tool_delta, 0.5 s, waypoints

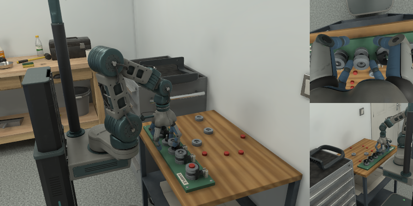R 28 634 1060, 6 100 -1, 55 -3 83, 76, tips 0 -52 158, 52 0 157, 0 44 158, -44 0 158. Base. Camera 714, -1 39 92, 100 3 0

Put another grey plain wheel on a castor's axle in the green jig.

R501500513500500500485t500499500i500500500m500488497r513500497 B500500500
